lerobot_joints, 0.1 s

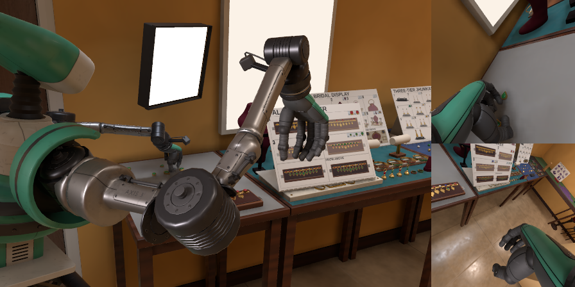R joints 126 85 -78 100 -88 102 -166, 419 -442 338, -19 0 -98, 98 0 -19, 36, tips 15 21 124, 21 72 125, 4 72 125, -12 73 122, -27 75 109. L joints 82 41 -83 77 39 -67 74, 677 267 18, 6 2 -100, -88 -47 -7, 13, tips 17 -27 107, 17 -67 108, 6 -44 74, -10 -40 66, -21 -39 60. Torso joints 220. Base. Camera -219 -862 600, 67 67 -31, 71 -70 2
{"right_j1.pos": 125.6, "right_j2.pos": 85.2, "right_j3.pos": -78.4, "right_j4.pos": 99.6, "right_j5.pos": -87.8, "right_j6.pos": 102.1, "right_j7.pos": -165.6, "right_grip.pos": 38, "right_thumb_x.pos": 15.5, "right_thumb_y.pos": 20.9, "right_thumb_z.pos": 124.1, "right_index_x.pos": 21.1, "right_index_y.pos": 72.4, "right_index_z.pos": 125.5, "right_middle_x.pos": 4.5, "right_middle_y.pos": 72.2, "right_middle_z.pos": 125.0, "right_ring_x.pos": -12.1, "right_ring_y.pos": 72.9, "right_ring_z.pos": 122.0, "right_little_x.pos": -27.2, "right_little_y.pos": 74.8, "right_little_z.pos": 109.4, "left_j1.pos": 81.8, "left_j2.pos": 41.0, "left_j3.pos": -82.6, "left_j4.pos": 76.5, "left_j5.pos": 39.3, "left_j6.pos": -67.3, "left_j7.pos": 74.0, "left_grip.pos": 14, "left_thumb_x.pos": 17.4, "left_thumb_y.pos": -26.8, "left_thumb_z.pos": 106.9, "left_index_x.pos": 17.2, "left_index_y.pos": -66.9, "left_index_z.pos": 108.0, "left_middle_x.pos": 6.5, "left_middle_y.pos": -43.5, "left_middle_z.pos": 74.1, "left_ring_x.pos": -9.8, "left_ring_y.pos": -40.2, "left_ring_z.pos": 66.0, "left_little_x.pos": -21.4, "left_little_y.pos": -38.9, "left_little_z.pos": 59.6, "t1.pos": 220.3, "forward.pos": 0.0, "left.pos": 0.0, "turn_left.pos": 0.0}

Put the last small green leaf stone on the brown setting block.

{"right_j1.pos": 125.6, "right_j2.pos": 85.1, "right_j3.pos": -78.4, "right_j4.pos": 99.5, "right_j5.pos": -87.9, "right_j6.pos": 102.0, "right_j7.pos": -165.7, "right_grip.pos": 38, "right_thumb_x.pos": 15.4, "right_thumb_y.pos": 20.5, "right_thumb_z.pos": 124.0, "right_index_x.pos": 20.9, "right_index_y.pos": 73.0, "right_index_z.pos": 125.2, "right_middle_x.pos": 4.5, "right_middle_y.pos": 72.3, "right_middle_z.pos": 125.0, "right_ring_x.pos": -12.1, "right_ring_y.pos": 73.0, "right_ring_z.pos": 122.0, "right_little_x.pos": -27.3, "right_little_y.pos": 74.9, "right_little_z.pos": 109.4, "left_j1.pos": 81.6, "left_j2.pos": 42.7, "left_j3.pos": -82.2, "left_j4.pos": 71.4, "left_j5.pos": 39.2, "left_j6.pos": -68.3, "left_j7.pos": 76.3, "left_grip.pos": 14, "left_thumb_x.pos": 16.8, "left_thumb_y.pos": -26.5, "left_thumb_z.pos": 107.7, "left_index_x.pos": 16.8, "left_index_y.pos": -67.0, "left_index_z.pos": 108.1, "left_middle_x.pos": 6.4, "left_middle_y.pos": -43.6, "left_middle_z.pos": 73.4, "left_ring_x.pos": -9.8, "left_ring_y.pos": -40.2, "left_ring_z.pos": 66.1, "left_little_x.pos": -21.2, "left_little_y.pos": -38.9, "left_little_z.pos": 59.6, "t1.pos": 220.3, "forward.pos": 0.0, "left.pos": 0.3, "turn_left.pos": 0.0}
